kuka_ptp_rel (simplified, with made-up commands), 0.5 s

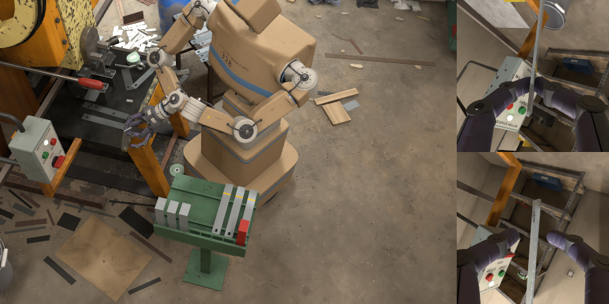R joints 53 15 -92 87 64 -64 -79, 579 -127 95, 94 -8 -33, -5 93 -37, 29, tips 0 -23 145, 0 23 146. L joints 74 -5 -49 71 -44 -56 20, 608 -66 249, 73 -42 -53, 15 86 -48, 0, tips 0 7 145, 0 -6 146. Torso joints 321. Base. Camera 1111 885 1655, -42 -37 -83, -71 70 5

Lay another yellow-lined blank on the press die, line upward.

R: PTP_REL {A1 -0.86, A2 -0.25, A3 3.59, A4 -3.43, A5 -6.50, A6 2.57, A7 4.03}
R: GRIP(11.7)
R: SET_thumb({thumb_x 0.0, thumb_y 9.3, thumb_z 0.7})
R: SET_index({index_x 0.0, index_y -7.6, index_z 0.8})
